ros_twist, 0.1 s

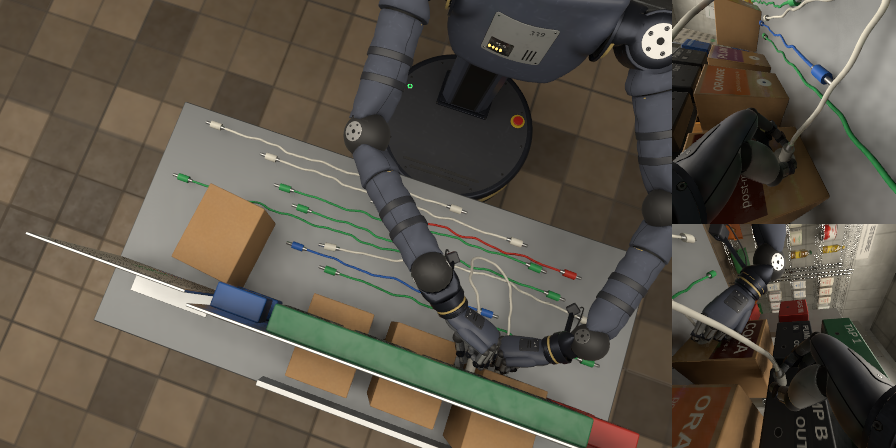R 737 126 242, 73 21 -66, -4 96 26, 9, tips 18 29 124, 16 63 124, 7 45 62, -10 43 56, -22 42 51. L 725 232 52, 61 -2 -79, 3 100 0, 9, tips 16 -30 124, 17 -63 125, 7 -45 63, -10 -43 56, -22 -42 51. Base. Camera 735 -137 1345, -15 -7 -99, -34 94 -2

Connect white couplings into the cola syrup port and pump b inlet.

right_twist: {linear: {x: 0.000, y: 0.000, z: 0.000}, angular: {x: 0.00, y: 0.00, z: 0.00}}
right_gripper: {position: 0.012}
right_thumb: {thumb_x: -0.005, thumb_y: -0.011, thumb_z: -0.001}
right_index: {index_x: 0.000, index_y: 0.000, index_z: 0.000}
right_middle: {middle_x: 0.000, middle_y: 0.000, middle_z: 0.000}
right_ring: {ring_x: 0.002, ring_y: 0.007, ring_z: 0.011}
right_little: {little_x: -0.003, little_y: -0.002, little_z: 0.013}
left_twist: {linear: {x: 0.000, y: 0.000, z: 0.000}, angular: {x: 0.00, y: 0.00, z: 0.00}}
left_gripper: {position: 0.013}
left_thumb: {thumb_x: 0.000, thumb_y: 0.000, thumb_z: 0.000}
left_index: {index_x: -0.009, index_y: -0.005, index_z: 0.000}
left_middle: {middle_x: 0.000, middle_y: 0.010, middle_z: 0.031}
left_ring: {ring_x: 0.000, ring_y: 0.015, ring_z: 0.021}
left_little: {little_x: 0.005, little_y: 0.015, little_z: 0.016}
cmd_vel: {linear: {x: 0.000, y: 0.000}, angular: {z: 0.00}}
